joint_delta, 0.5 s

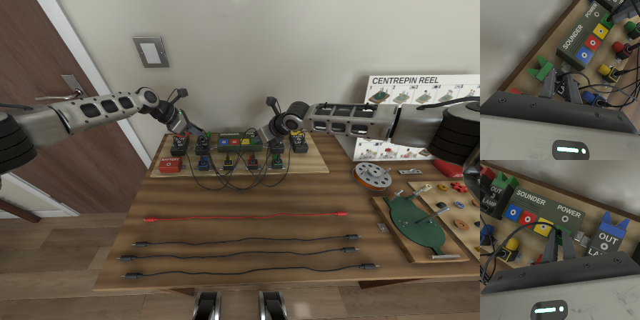R joints 84 31 -103 82 72 -35 23, 602 -70 70, 50 40 -77, 63 -78 0, 10. L joints 82 36 -97 62 121 -47 -52, 620 153 85, 29 -57 -76, -89 -45 0, 18. Torso joints 412. Base. Head 0 47. Camera 119 0 465, 68 0 -73, 0 -100 0

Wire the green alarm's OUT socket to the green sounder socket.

R499498500498503501497490 L505498501500498495506500
